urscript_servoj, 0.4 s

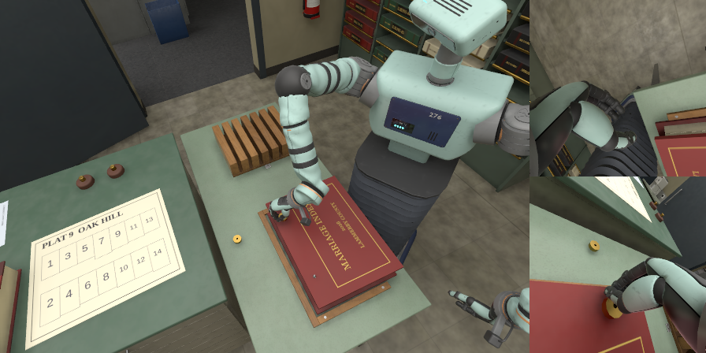R joints 120 39 -139 104 108 -74 173, 496 -241 910, 1 0 -100, 33 -94 1, 0, tips 24 44 99, 18 46 104, 5 51 106. L joints 90 73 -87 87 153 -104 151, 487 261 1008, -20 -76 -62, 18 -65 74, 30, tips 12 -18 104, 17 -60 105, 3 -60 105. Torso joints 260. Base. Camera 860 63 1736, -45 -43 -78, -60 80 -9
servoj([2.0941, 0.6776, -2.4210, 1.8185, 1.8775, -1.2939, 3.0176]) # right
rq_move(255) # right
set_thumb([0.024, 0.044, 0.099]) # right
set_index([0.018, 0.046, 0.104]) # right
set_middle([0.005, 0.051, 0.106]) # right
servoj([1.5742, 1.2705, -1.5120, 1.5119, 2.6746, -1.8200, 2.6383]) # left
rq_move(161) # left
set_thumb([0.012, -0.018, 0.104]) # left
set_index([0.017, -0.060, 0.105]) # left
set_middle([0.003, -0.060, 0.105]) # left
set_torso([0.260])
set_base([0.000, 0.000, 0.0000])

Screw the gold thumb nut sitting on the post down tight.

servoj([2.0928, 0.6734, -2.4190, 1.8126, 1.8839, -1.2950, 3.0131]) # right
set_thumb([0.017, 0.056, 0.092]) # right
set_index([0.016, 0.030, 0.096]) # right
set_middle([0.004, 0.038, 0.100]) # right
servoj([1.5723, 1.2698, -1.5118, 1.5081, 2.6752, -1.8205, 2.6350]) # left
set_middle([0.004, -0.061, 0.105]) # left
set_base([0.000, 0.000, -0.0001])
